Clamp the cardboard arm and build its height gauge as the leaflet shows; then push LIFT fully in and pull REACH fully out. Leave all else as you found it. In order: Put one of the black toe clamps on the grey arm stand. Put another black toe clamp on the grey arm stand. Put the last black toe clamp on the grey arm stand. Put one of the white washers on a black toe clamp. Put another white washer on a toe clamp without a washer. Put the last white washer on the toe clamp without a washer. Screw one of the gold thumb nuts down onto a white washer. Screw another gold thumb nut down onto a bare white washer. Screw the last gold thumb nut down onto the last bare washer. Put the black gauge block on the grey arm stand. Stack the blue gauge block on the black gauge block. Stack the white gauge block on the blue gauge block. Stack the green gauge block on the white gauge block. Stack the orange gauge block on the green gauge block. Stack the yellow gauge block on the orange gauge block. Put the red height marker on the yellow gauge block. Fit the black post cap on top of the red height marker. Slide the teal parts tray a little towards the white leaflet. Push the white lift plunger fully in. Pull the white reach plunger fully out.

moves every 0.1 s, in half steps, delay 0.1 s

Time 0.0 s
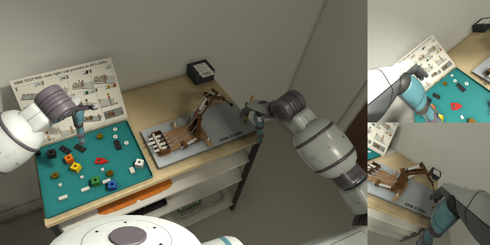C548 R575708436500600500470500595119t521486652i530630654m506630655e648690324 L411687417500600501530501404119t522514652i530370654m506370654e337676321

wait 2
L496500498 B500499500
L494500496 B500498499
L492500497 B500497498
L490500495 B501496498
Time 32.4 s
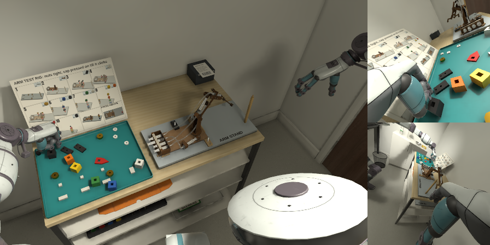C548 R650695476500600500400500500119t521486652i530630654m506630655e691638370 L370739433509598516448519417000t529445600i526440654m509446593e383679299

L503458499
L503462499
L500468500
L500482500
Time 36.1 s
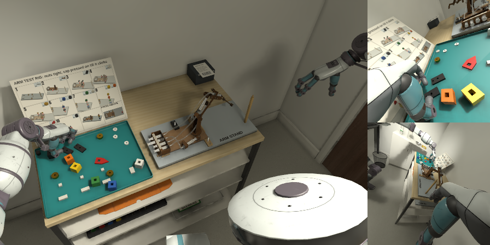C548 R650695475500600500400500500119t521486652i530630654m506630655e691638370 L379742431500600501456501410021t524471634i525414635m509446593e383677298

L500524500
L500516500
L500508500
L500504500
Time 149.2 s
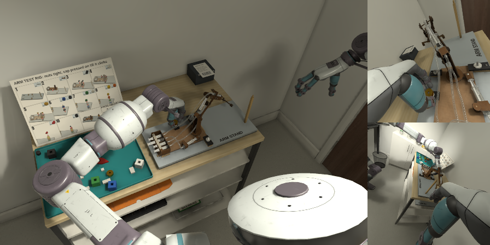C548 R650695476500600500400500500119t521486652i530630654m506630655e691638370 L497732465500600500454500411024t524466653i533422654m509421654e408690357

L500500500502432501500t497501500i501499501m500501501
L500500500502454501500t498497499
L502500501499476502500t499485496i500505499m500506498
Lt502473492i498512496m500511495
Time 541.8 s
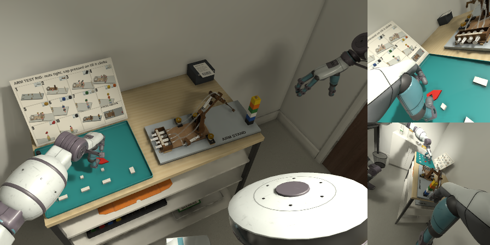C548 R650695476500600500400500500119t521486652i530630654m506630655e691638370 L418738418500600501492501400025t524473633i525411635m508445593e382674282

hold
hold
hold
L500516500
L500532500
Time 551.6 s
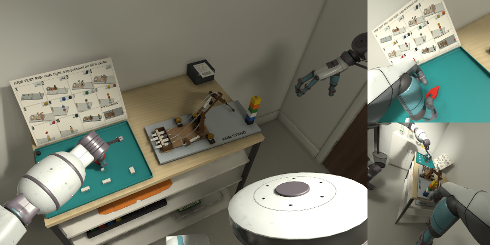C548 R650695476500600500400500500119t521486652i530630654m506630655e691638370 L417740419504600503558500419025t524474633i525411635m509446593e382675290

L500500500500536500500
L500500500500536500500
L500498500501536498500
L500498500501536498500
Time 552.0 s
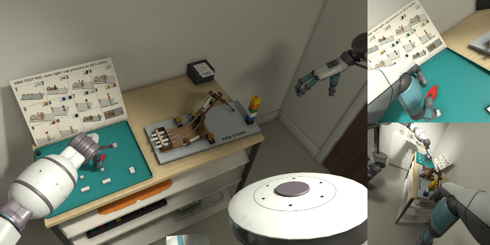C548 R650695476500600500400500500119t521486652i530630654m506630655e691638370 L417740419504600501534500406025t524474633i525411635m509446593e382675285

L500500500500536500500
L500500500500536500500
L500500500499536497500
L499500502499536497500
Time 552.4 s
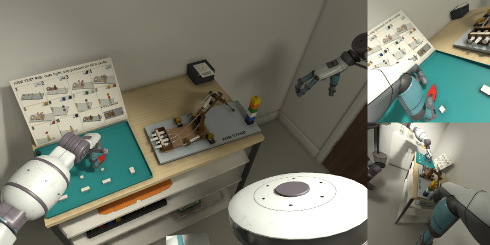C548 R650695476500600500400500500119t521486652i530630654m506630655e691638370 L417740419503600500507500400025t524474633i525411635m509446593e382675283

L501498503500536500500
L500498500502536501500
L500498500501536498500
L500498500500536500500
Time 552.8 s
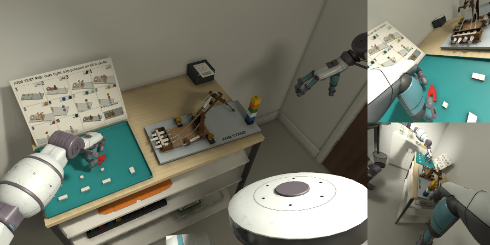C548 R650695476500600500400500500119t521486652i530630654m506630655e691638370 L417740419503600500479500402025t524474633i525411635m509446593e382675284

L501500503500536500500
L502500501500536500500
L502500501500536500500
Re500502500 L500498500498536499500e502494527
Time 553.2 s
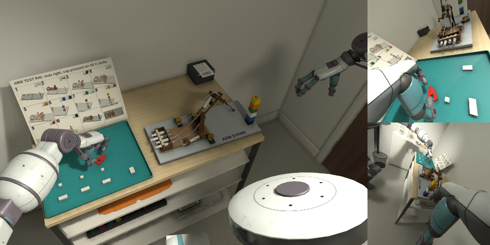C548 R650695476500600500400500500119t521486652i530630654m506630655e691638370 L418739419502600499453500412025t524474633i525411635m509446593e382675287

L502498501498536499500
L501498503500538500500
L500502500500536500500
L499500502500536500500
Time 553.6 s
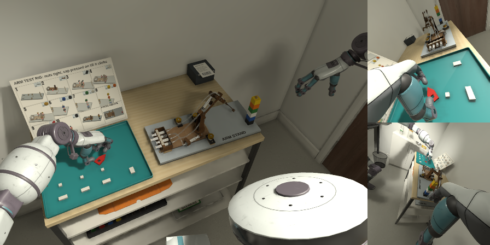C548 R650695476500600500400500500119t521486652i530630654m506630655e691638370 L418739419502600499431500428025t524474633i525411635m509446593e382674293

L499498502500536500500
L502500501500536500500
L502500501499536502500
L502500501499536502500e506494539
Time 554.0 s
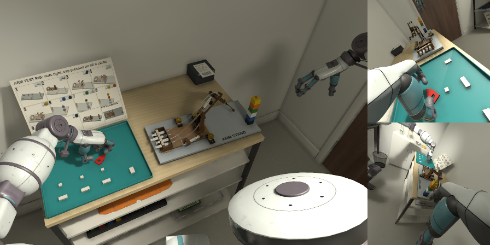C548 R650695476500600500400500500119t521486652i530630654m506630655e691638370 L418739419501600500414501450025t524474633i525411635m509446593e383674299

L502500501500536500500
L501498503500536500500
L501500503499534502500
L501500503499534502500
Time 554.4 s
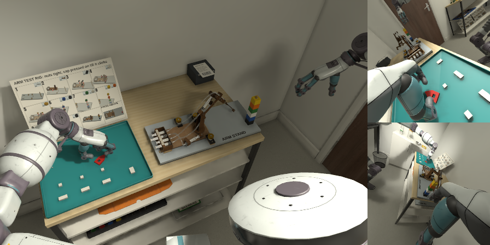C548 R650695476500600500400500500119t521486652i530630654m506630655e691638370 L418739419500600500403501476025t524474633i525411635m509446593e384674307

L500500500498536499500
L502500501498536499500
L502500501499536502500e511494541
L501500503499536502500
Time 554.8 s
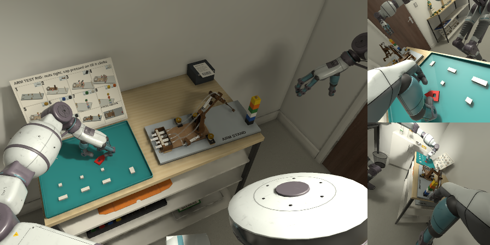C548 R650695476500600500400500500119t521486652i530630654m506630655e691638370 L418739420501600500400501502025t524474633i525411635m509446593e386674315

L501498503500534500500
L502500501500534500500
L502500501499530502500
L502500501499526502500
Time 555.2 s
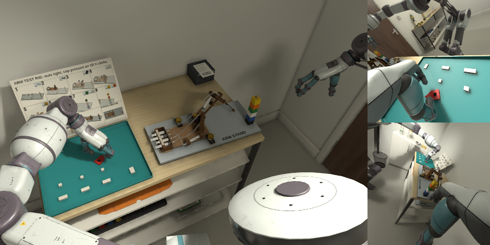C548 R650695476500600500400500500119t521486652i530630654m506630655e691638370 L419738420501600501404500529025t524474633i525411635m509446593e388674322

L500500500500522500500
L500500500500518500500
L502500501499514502500e505492513
L500500500499512502500
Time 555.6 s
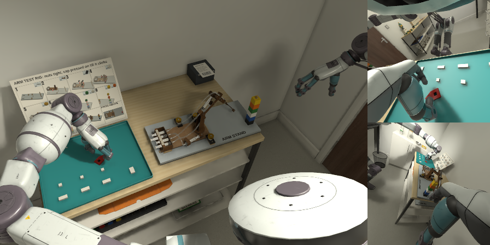C548 R650695476500600500400500500119t521486652i530630654m506630655e691638371 L419739420501600502411500545025t524474633i525411635m509446593e390674327

L500500500500508500500
L500500500500506500500
hold
hold
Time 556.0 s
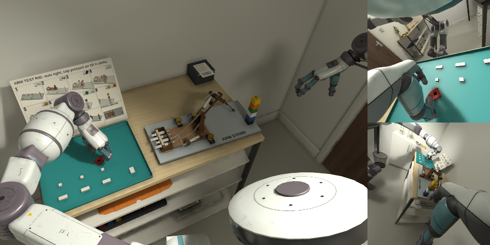C548 R650695476500600500400500500119t521486652i530630654m506630655e691638371 L419739420500600502414499551025t524474633i525411635m509446593e390673328

hold
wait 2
L500516500
L502532501
L500536500
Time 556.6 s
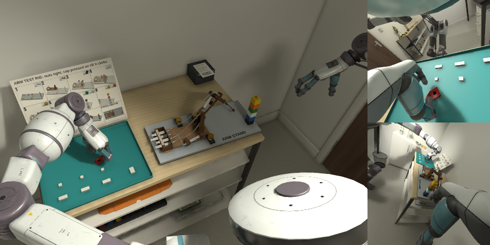C548 R650695475500600500400500500119t521486652i530630654m506630655e691638371 L419741420500600501414499551025t524474633i525411635m509446593e391674329

L499530502
L500522500
L501516498
hold
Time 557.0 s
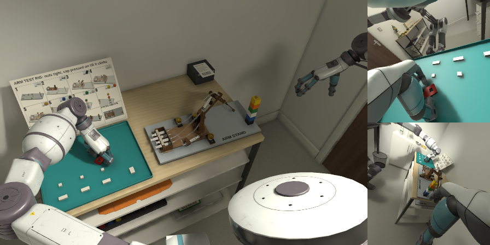C548 R650695476500600500400500500119t521486652i530630654m506630655e691638370 L419747420500600501414499552025t524474633i525411635m509446593e391676329

L500502500
Lt500498500i500502500
Lt500495500i501505500
Lt500495500
Lt500496500i501505500
Li500505500
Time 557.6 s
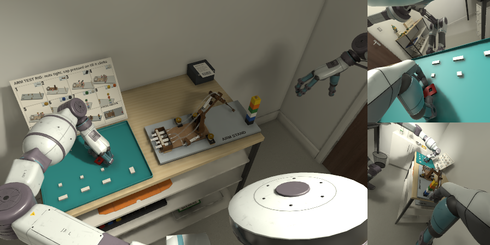C548 R650695475500600500400500500119t521486652i530630654m506630655e691638371 L419747420500600501414499551019t524470633i526415635m509446593e391676329

Lt500498500
Lt499498500i500505501
Lt500497500i501504501
Lt500497500i501505500
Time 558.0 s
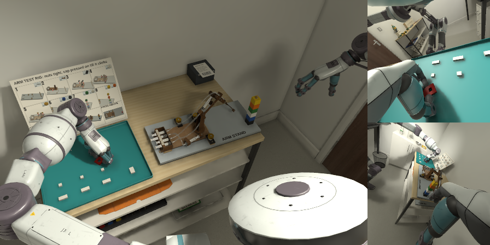C548 R650695476500600500400500500119t521486652i530630654m506630655e691638371 L419747420500600501414499551014t524467633i526419635m509446593e391676329

Lt500500499i500501499
Lt500498498i500503498m500500498
Lm500500496
Lt501496499i501504499
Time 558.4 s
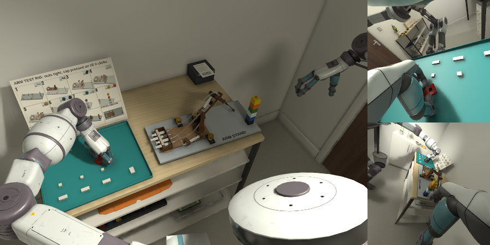C548 R650695476500600500400500500119t521486652i530630654m506630655e691638370 L419747420500600501414499551012t524466633i526421635m509446593e391676329

Lm500500496
L500500500i501505498m500500496
L500496500t500496499m500500496
L500490500t500495498i500506497m500500496
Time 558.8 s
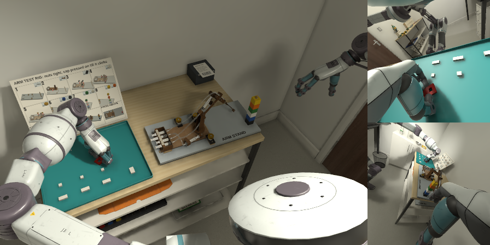C548 R650695476500600500400500500119t521486652i530630654m506630655e691638370 L419747420500600501414499551012t524466633i526421635m509446587e391676329

L500484500t500494498i501507498
L500482500t500493497m500499497
L500478500i501508497m500499497e499488497
L500476500t501492497e499486497
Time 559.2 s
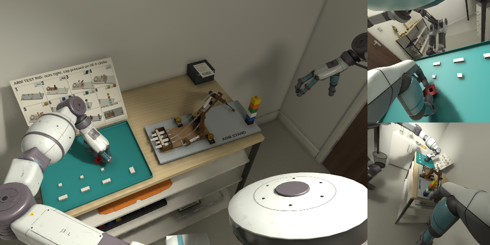C548 R650695476500600500400500500119t521486652i530630654m506630655e691638371 L419744420500600502414499551012t524466634i526421636m509445583e391676329

L499476502t501491497i501509496m500500498
L499480502
L500488500
Lt501491496m500500498
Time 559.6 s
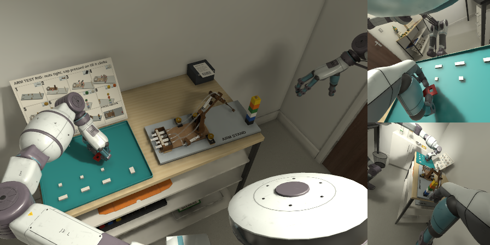C548 R650695476500600500400500500119t521486652i530630654m506630655e691638371 L419739420500600502414499551012t524466634i526422636m509445580e391673329

hold
hold
L524492510498496499500
L553484520498492499500
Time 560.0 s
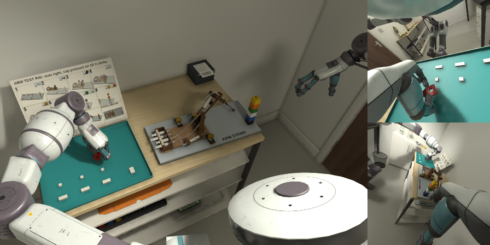C548 R650695476500600500400500500119t521486652i530630654m506630655e691638370 L419739420500600501414499551012t524466634i526422636m509445579e391673328

L575474527499490502500e511488522
L587468530498486504500e513484527
L593464532497484501500e517486537
L591466531497484501500e517488533
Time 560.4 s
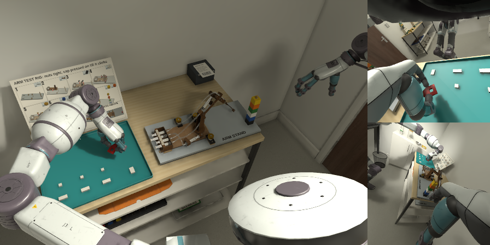C548 R650695475500600500400500500119t521486652i530630654m506630655e691638371 L436732426498600500410499543012t524466634i526422636m509445579e393671334

L592464534498484499500e519486534
L593464532498484499500e521488539
L593464532498484499500e523488540
L591464531498484499500e524486540
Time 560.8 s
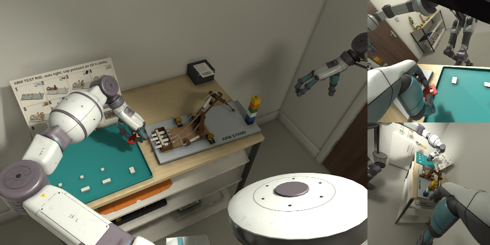C548 R650695475500600500400500500119t521486652i530630654m506630655e691638371 L456725433498600497405499532012t524466634i526422636m509445579e397668342

L592462534500484500500e528480542
L592464534500486500500e533480546
L592464534498486499500e534482544
L593468532498484499500e536480545
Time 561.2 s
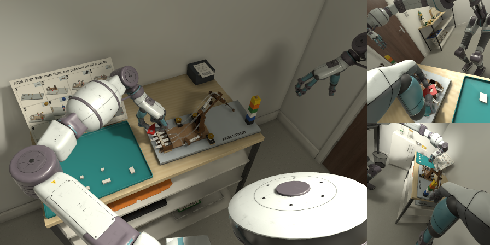C548 R650694476500600500400500500119t521486652i530630654m506630655e691637370 L477716440497600495402498521012t524466634i526422636m509445579e404664352

L592468534498484499500e536482543
L592466534500484500500e540480545
L592468534499484502500e546478547
L595466533498484499500e548474546
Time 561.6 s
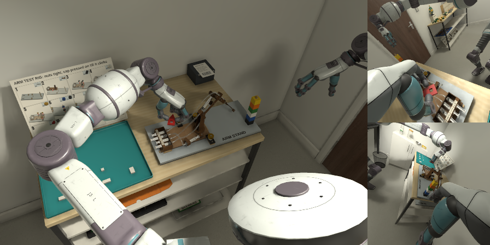C548 R650695476500600500400500500119t521486652i530630654m506630655e691638371 L497709447497600493400498509012t524466634i526422636m509445579e413660362

L595470533498484499500e549478544
L594472534498484499500e552482543
L594474534500484500500e555482544
L594474534500484500500e559476541
